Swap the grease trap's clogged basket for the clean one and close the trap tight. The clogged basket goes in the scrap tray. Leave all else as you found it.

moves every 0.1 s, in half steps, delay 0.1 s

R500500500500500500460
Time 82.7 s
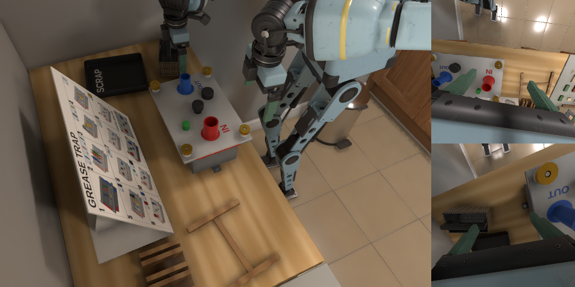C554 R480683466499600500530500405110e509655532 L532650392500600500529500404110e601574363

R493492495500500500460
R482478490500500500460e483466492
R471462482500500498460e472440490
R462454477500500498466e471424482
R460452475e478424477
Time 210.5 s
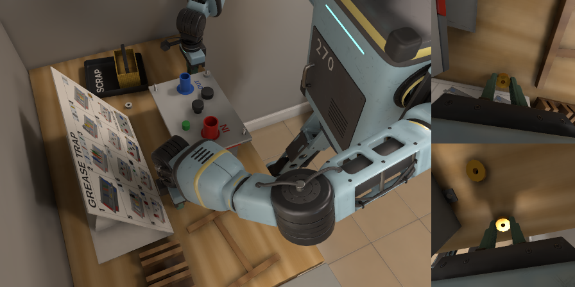C554 R491707474500600500457500590027e528627537 L484707354500600500546500411027e542623311

R512398474500468500500 L505398523500440498500e499442494
R521394463500464498500 L509398537500432498500e496444503
R527400452500460498500 L513402547500428500500e495444509
R529410445500460500500 L514408555500424500500e494446517
R531428445502460500500 L516426556500422500500e491456523
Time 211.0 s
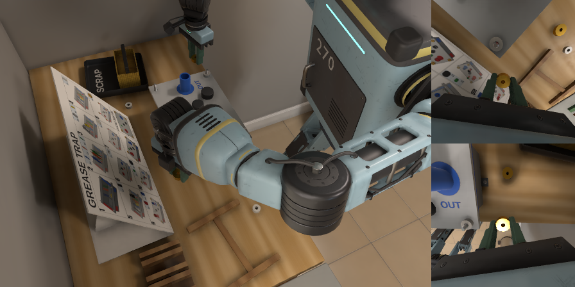C554 R495681464500600499430500571027e525619535 L486680363500600500588500453027e541607312

R527442450500460500500 L513440551500424500500e491464523
R522454454500460500500 L510454545500426500500e491470523
R519468463500466498500 L509468537500434500500e493476521
R514476472500472498500 L508476527500444500500
R508484483500478500500 L505484518500458500500
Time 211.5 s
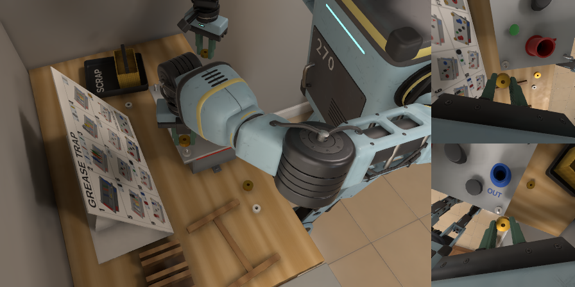C554 R502668453500600500410500543027e517616528 L490667375500600500599500516027e539600318

hold
L500498502500494500500
R500500500
hold
hold
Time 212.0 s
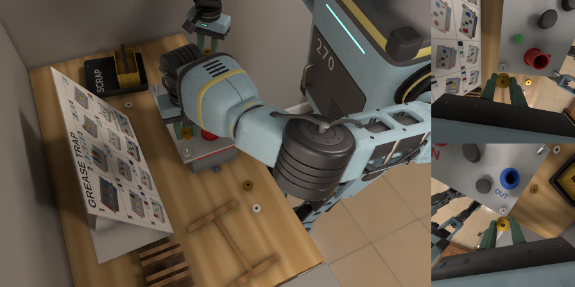C554 R503666451500600500407500537027e517615527 L490666377500600500595500531027e539599319

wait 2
R500520500 L500520500
R500540500 L500540500
R500552500 L500554500
R500552500 L498554500
R502546500 L500546500
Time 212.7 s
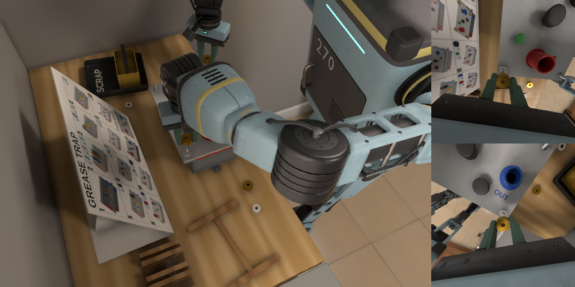C554 R503675451500600500407500537027e517620527 L490674377500600500595500530027e538605319

R502534500 L500534502
R500522500 L500520500e498504502
R500514500498504500500 L500516500500504500500
R500508500500520500500e500496500 L500506500500522500500
R500502500500544500500 L500504500500544500500
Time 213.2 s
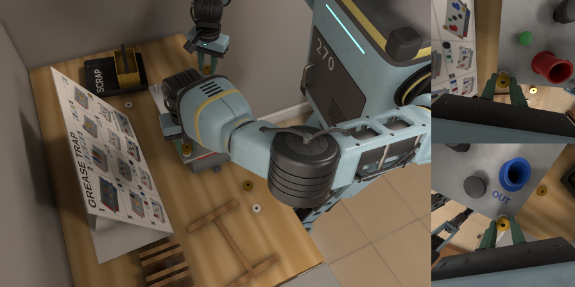C554 R503682451500600500408500539027e517622527 L490681377500600500596500528027e537607320

R500502500500574500500 L500504500500574500500
R500504500500598500500 L500504500500598500500
R498504500500610500500 L500504500500610500500e500506498
R498504500500614500500 L500504500500614498500
R498504500500616500500 L500504500500616498500
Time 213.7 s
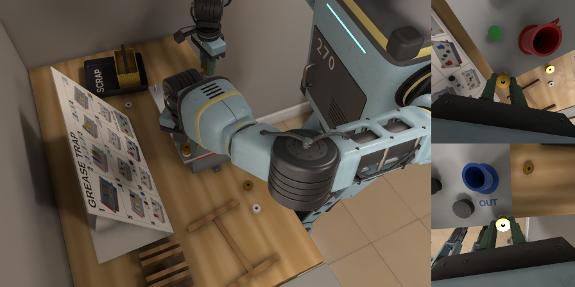C554 R503682451500600500464500593027e518623527 L490681377500600500587500450027e537609319

R498504500500614500500e498502498 L500504500500614500500e500506498
R498504500500614500500 L500504500500614498500
R498504500500614500500 L500504500500614498500
R498504500502614500500 L500504500500614500500e500504500
R498504500502614500500 L500504500500614498500
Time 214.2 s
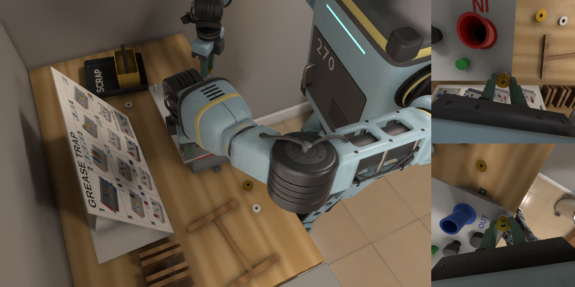C554 R503682451500600500563500578027e518624527 L490681377500600500500500400027e537611319

R498504500500614500500 L500504500500614498500
R498504500500614500500 L500504500500614500500e500504500
R498504500500616500500 L500504500500614500500
R500504500500614500500e500502498 L500504500500614498500
R500504500500614500500 L500504500500614498500
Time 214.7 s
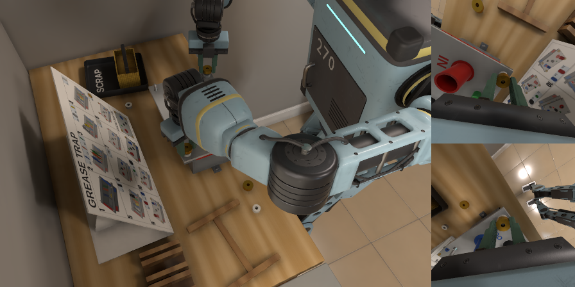C554 R503682451500600500599500484027e518626527 L490681377500600500414500450027e538612319

R500504500500614500500 L500504500500614500500e500502500
R500504500500614500500 L500504500500614500500
R500504500500614500500 L500504500500614500500
R500504500500614500500 L500504500500614500500e498504500
R500504500500614500500e500504500 L500504500500614498500
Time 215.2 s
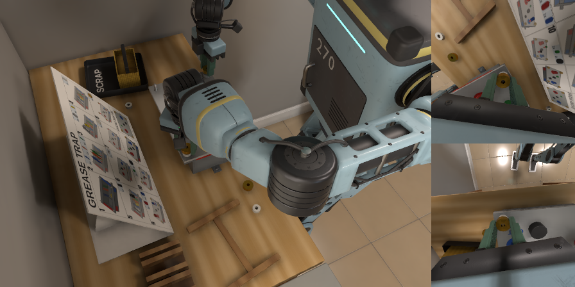C554 R503682451499600500535500406027e518628527 L490681377499600500414499550027e538613318

R500504500500614500500 L500504500500614500500
R500504500500614500500 L500504500500614500500
R500504500500614500500 L500504500500614500500e498502502
R500504500500614500500 L500504500500614500500
R500504500500608500500e500504500 L500504500500608500500
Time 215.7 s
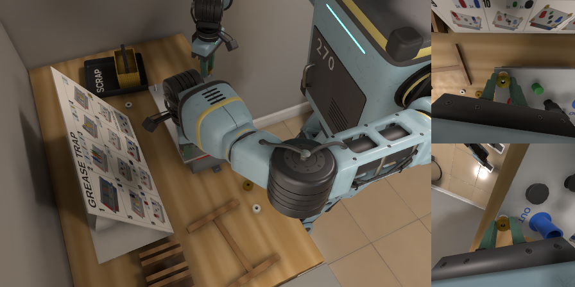C554 R503682451500600500437500423027e519630527 L490681377499600500501500600027e538613318

R500504500500598500500 L500504500500598500500
R500504500500562500500 L500504500500562500500
R500504500500524500500
hold
hold
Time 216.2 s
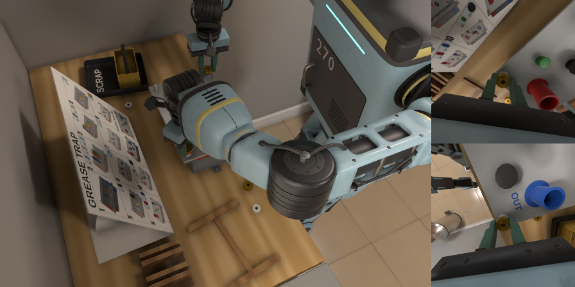C554 R503682451500600500405500469027e519630527 L490681377500600501554500584027e538614318

R500500500 L500500500
hold
hold
hold
R500502500500478500510 L500502500500478500510
R500504500500450500500 L500504500500452500500
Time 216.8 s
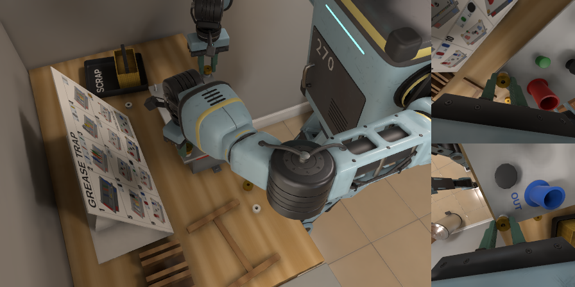C554 R503682451500600500405500468027e519630527 L490681377500600501553500585027e538614318

R500504500500420500500 L500504500500420500500
R500502500500396500500 L500502500500394500500e498496502
R498500500500384500500 L500500500500384500500
R500500500500380498500e498488500 L500500500500382500500
R500500500500378498500 L500502500500380500500
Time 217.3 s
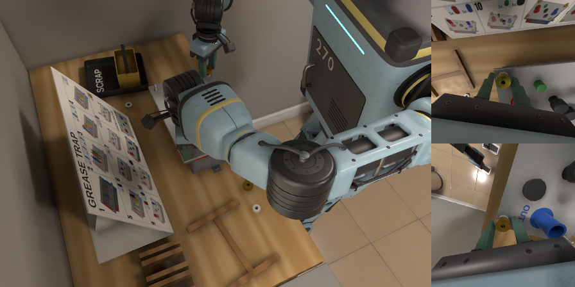C554 R503683451500600500463500407037e518629527 L490682377499600500470499595037e538614318

R500500500500380500500 L500500500500380500500e499494504
R500502500500380500500 L502502500500380498500
R500500500500380500500 L500500500500380500500
R500500500500380500500 L500502500500380500500e498498502
R500500500500380500500 L500500500500380500500
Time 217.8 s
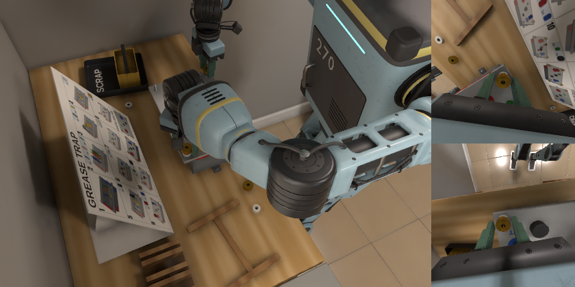C554 R503683451500600500567500426037e518627527 L490682377500600500401500515037e538614318

R500500500500380500500e498488500 L500500500500380500500e498494502
R500500500500380500500 L500500500500380500500
R500500500500380500500 L500500500500380500500
R502502500500380500500 L500500500500380500500e498496502
R500500500500380500500 L500500500500380500500
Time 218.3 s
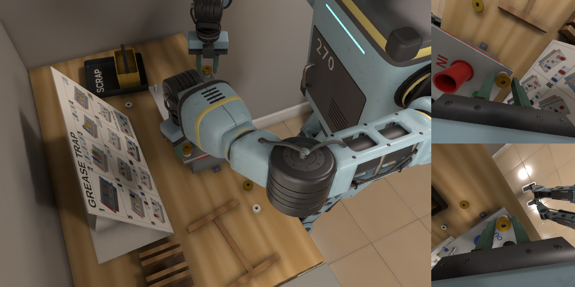C554 R503683451500600500596500528037e518626527 L490682377500600500443500418037e538613318

R498498500500380500500 L500500502500380500500
R500500500500380500500e498488500 L500502500500380500500e500496500
R500500500500380500500 L500500500500380500500
R500500500500380500500 L500498500500380500500
R500502500500380500500 L502502500500380500500e500494500
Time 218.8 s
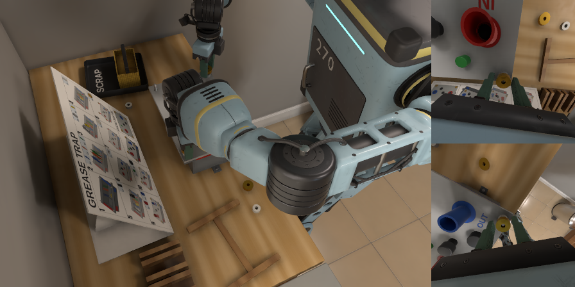C554 R503682451500600500517500598037e517624527 L490682377500600500548500413037e537612319

R500502500500380500500 L500502498500380500500
R500500500500382500500 L500500500500380500500
R500500500500386498500e498490500 L500500500500386500500e500494502
R500500500500396498500 L500500500500396500500
R500498500500436500500 L498498500500436500500
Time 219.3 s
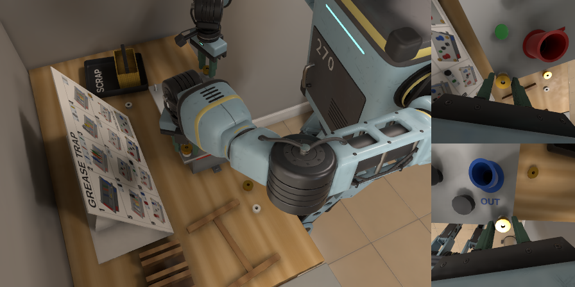C554 R503683451500600500421500562037e517622527 L490682377500600500600500502037e537610319

L500502500
hold
R500500500500500500500 L500500500500500500500
hold
R500502500500504500486 L500500500500504500486
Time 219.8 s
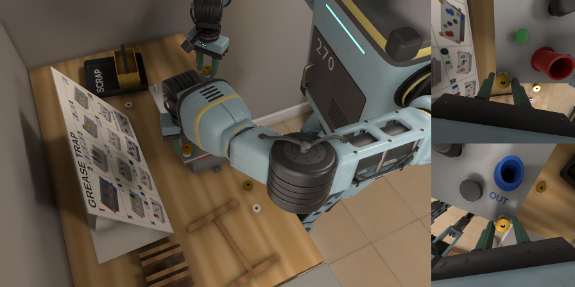C554 R503682451500600500411500546037e517622527 L490682377500600501598499521037e537611319

R500502500500522500500 L500500500500522500500
R500500500500546500500 L500500500500546500500
R500500500500580500500 L500500500500580500500e500498500
R500500500500606500500 L500500500500606500500
R500500500500618500495 L500500500500618500495
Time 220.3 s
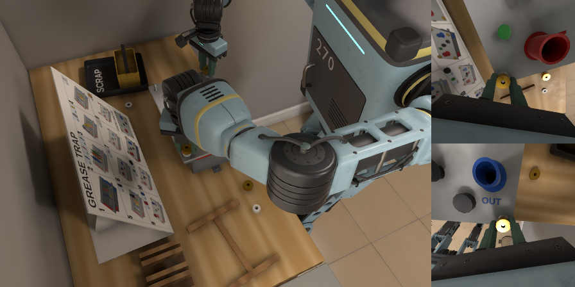C554 R503683451500600500448500586027e517623527 L490682377500600500594500466027e537611319

R500500500500620500500e500500500 L500500500500620500500e500504498
R500500500500620500500 L500500500500620500500
R500500500500620500500 L500500500500620500500e500502500
R500500500502620500500 L500500500502618500500
R500500500502620500500 L500500500500620500500e500502500
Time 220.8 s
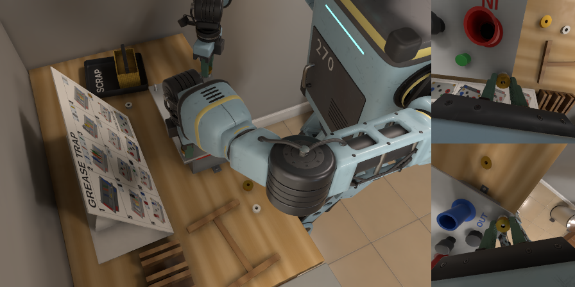C554 R503683451500600500554500584027e518624527 L490682377500600500512500401027e537612318

R500500500500620500500 L500500500500620500500
R500500500500620500500 L500500500500620500500e500502500
R500500500502620500500 L500500500500620500500
R500500500502620500500 L500500500500620498500e500500502
R500500500500620500500 L500500500500620498500
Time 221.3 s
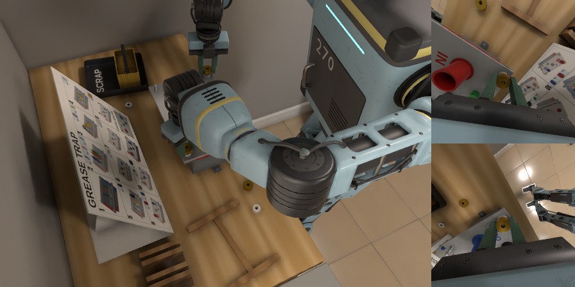C554 R503683451500600500599500489027e518627527 L490682377500600500416500446027e538613318

R500500500500620500500e500502498 L500500500500620500500
R498500500500620500500 L500500502500620500500
R498500500500620500500 L500500502500622498500e498500502
R498500500500620500500 L500500502500622498500
R498500500500620500500 L500500502500620498500
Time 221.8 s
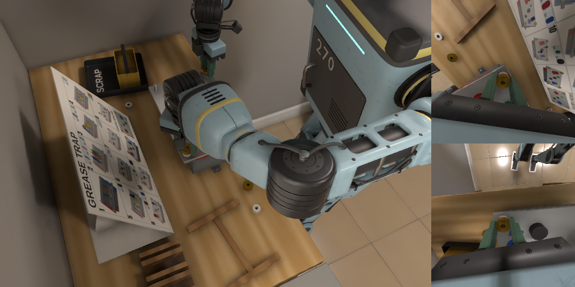C554 R503683451500600500534500406027e518628527 L490682377499600500414500552027e538614318

R498500500500620500500e500502498 L500500500500620498500e500500500
R498500500500622500500 L500500500500620498500
R498500500500620500500 L500500500500620498500
R498500500500620500500 L500500500500620498500e500500502
R498500500500616500500 L500500500500616500500
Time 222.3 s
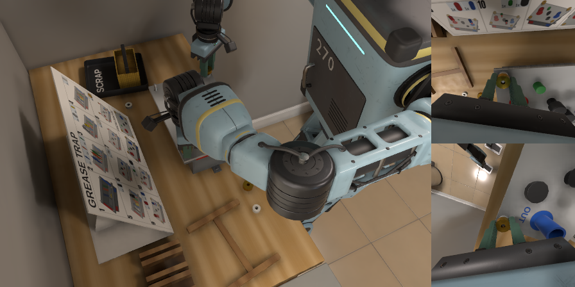C554 R503683451500600500431500428027e519630527 L490682377500600500508500600027e538615318

R498500500500604500500 L500500500500604500500
R498500500500564500500 L500500500500564500500
R498500502500524500500
L500500500500504500500
hold
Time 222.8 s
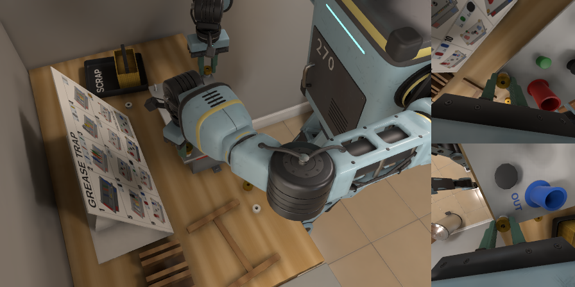C554 R503683451500600500405500470027e519631527 L490682377500600501555500584027e538615318

hold
R498500500500476500510 L500500500500478500510e498492502
R498500500500450500500 L500500500500450500500
R500500500500418500500e496488501 L500500500500418500500
R502500500500394500500 L500500500500394500500
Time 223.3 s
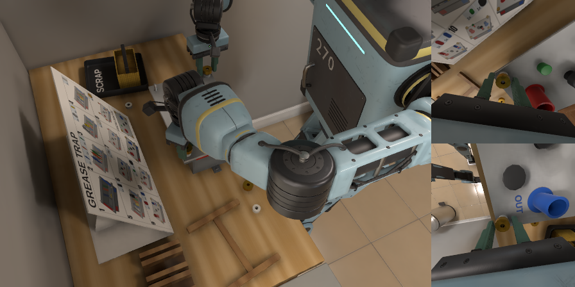C554 R503683451500600500421500439037e519630527 L490682377500600500523500597037e538614318

R500498502500382500500 L500500500500384500500e498496502
R500500502500380500500 L500500500500380500500
R500500500500382500500 L500498500500380500500
R500500500500380500500 L500500500500380500500e498496502
R500500498500380500500 L500500500500382500500
